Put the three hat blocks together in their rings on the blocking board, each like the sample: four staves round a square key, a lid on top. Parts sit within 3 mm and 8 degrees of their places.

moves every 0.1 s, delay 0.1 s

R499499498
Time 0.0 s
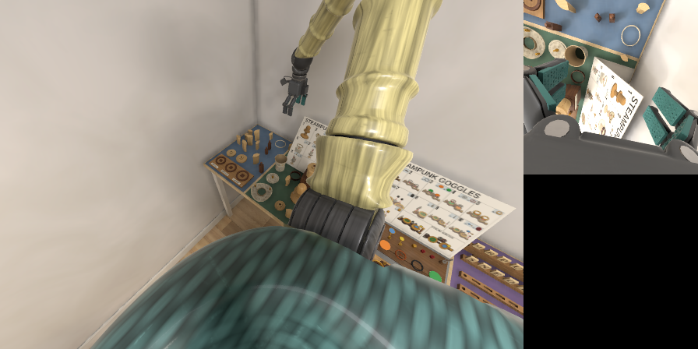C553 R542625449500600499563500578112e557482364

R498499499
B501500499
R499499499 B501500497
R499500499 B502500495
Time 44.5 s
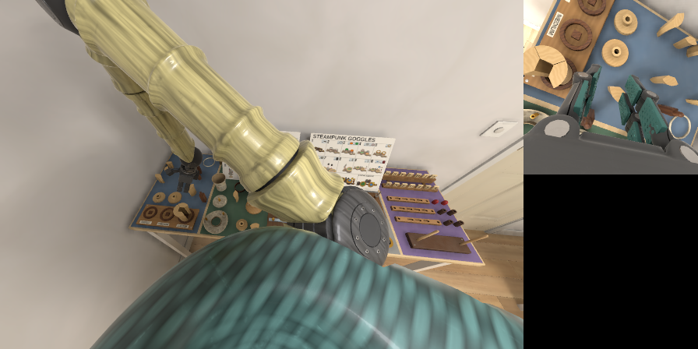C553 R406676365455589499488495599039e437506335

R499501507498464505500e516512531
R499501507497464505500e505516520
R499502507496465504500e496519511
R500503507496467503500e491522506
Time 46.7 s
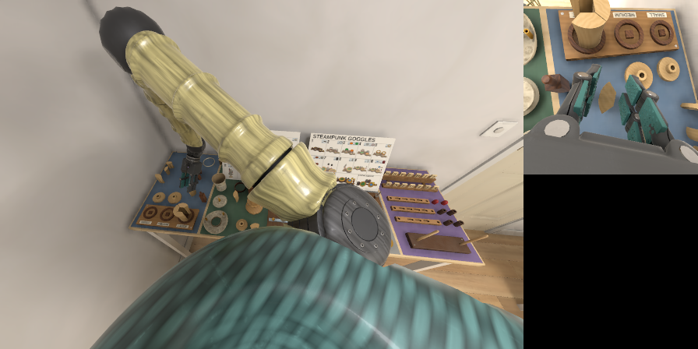C553 R406686371469582452414496551039e437527352

hold
hold
hold
hold
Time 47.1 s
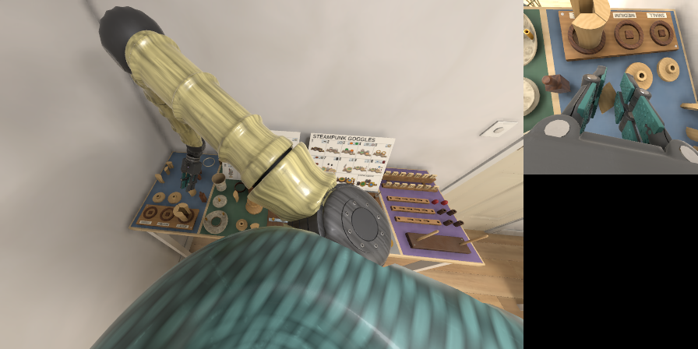C553 R406686371469582452414496551023e437527352

R500500500500501500493
R500500500500501500504
hold
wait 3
R500492500
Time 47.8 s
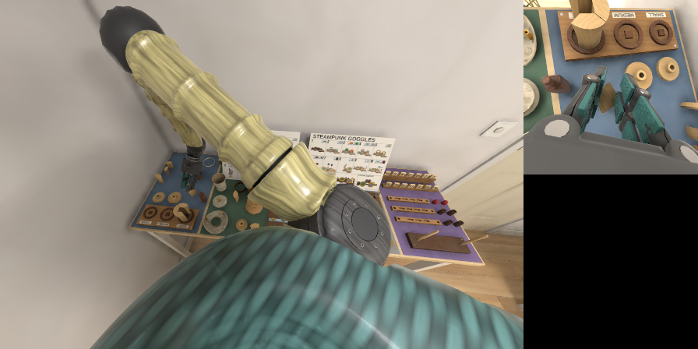C553 R406686371468582453414496551023e437527352

R500482499e503485495
R500468497500499500500e505474490
R501458494500498500500e505467484
R503453488500495499500e504462477
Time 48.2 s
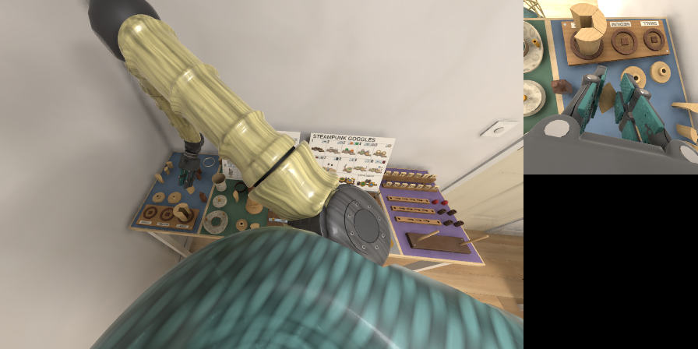C553 R406676370468582453414496551023e439521350

R503452481499493499500
R504454476499492500500
R505456472499491500500
R506460467500489500500
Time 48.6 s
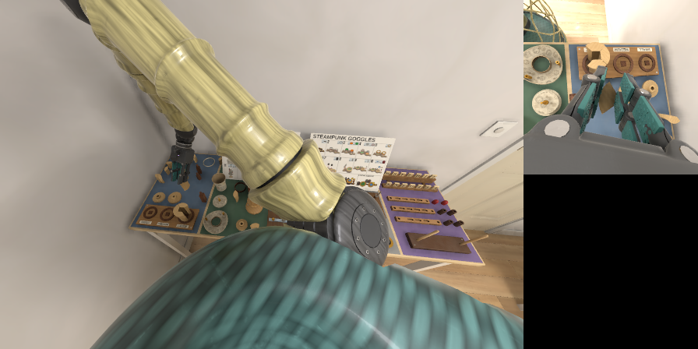C553 R408656362473582450410496543023e441504339

R507465462499487500500e504470467
R507478457499485500500e501478471
R508493456499485500500e496488476
R507517464499487500500e489506490
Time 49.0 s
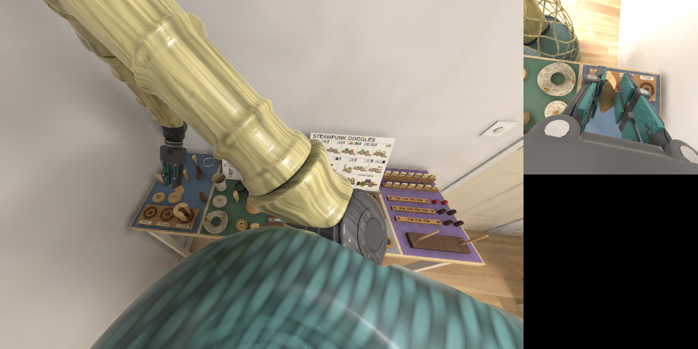C553 R410644348481582446404496527023e442491325

R504537474499491500500e484523505
R502549485499495500500e483533517
R501551494500498500500e484536522
R501548498e486537522
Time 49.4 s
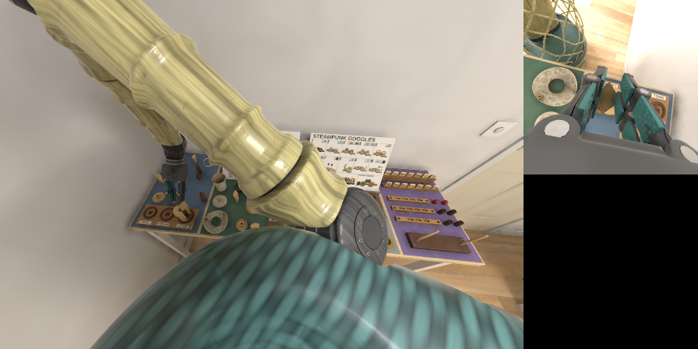C553 R413657336489582443401496514023e436498325

R500544499501500500500e489535519
R500535499e493528515
R500523500
R501511500
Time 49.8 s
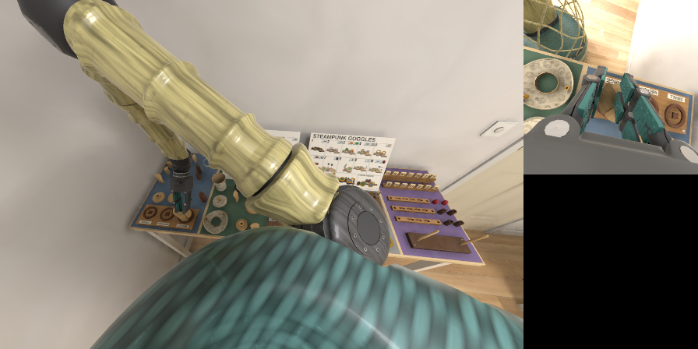C553 R413676335490582443401496513023e431513333

hold
hold
hold
R498501500
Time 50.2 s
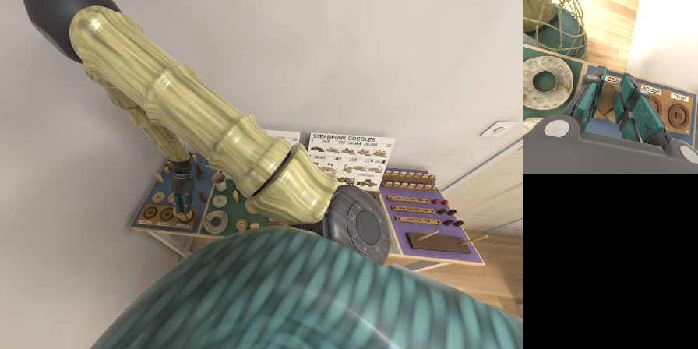C553 R413679335489582444401496513023e431516335

R497502501
R496503501
R497503500
R498503500
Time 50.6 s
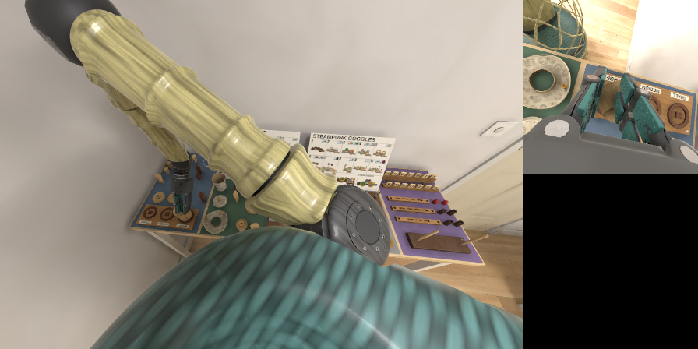C553 R412679336490582444401496513023e430517334

R499503500
R500503500
R500504500
R500504500
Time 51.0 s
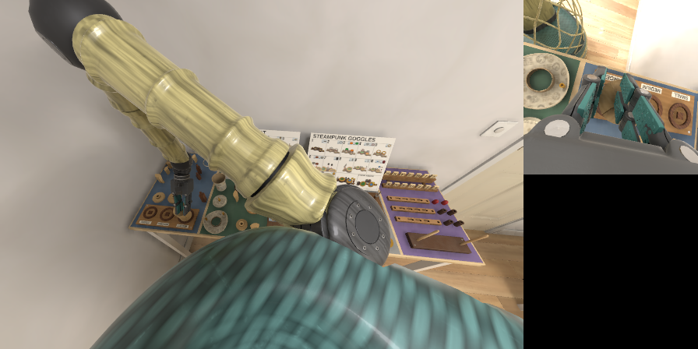C553 R411681336490582444401496513023e429518335

R500504499
hold
R500501500
hold
hold
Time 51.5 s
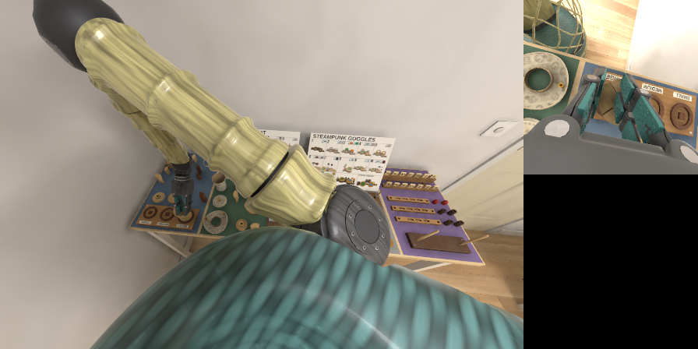C553 R411682336489582443401496513023e429519335

R500501500500500500514
R500501500500500500506
hold
hold
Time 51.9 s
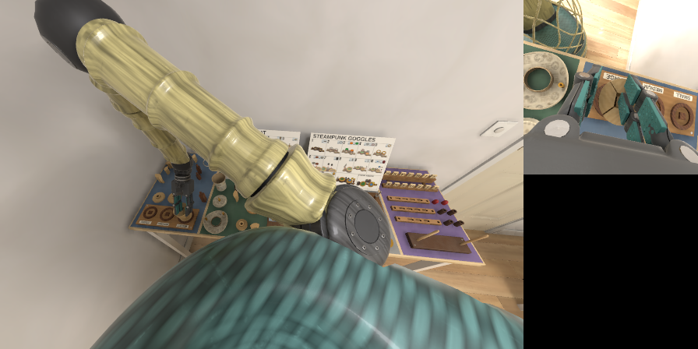C553 R411683336489582443401496513033e429520335

R500499499
R500496499
R500491500
R500484500
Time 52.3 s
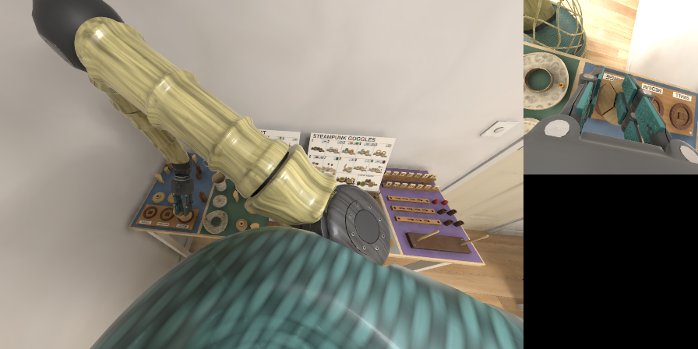C553 R411682336489582443401496513029e429519335

R500478499
R500470499
R500464500e509471486
R500461500e511469485
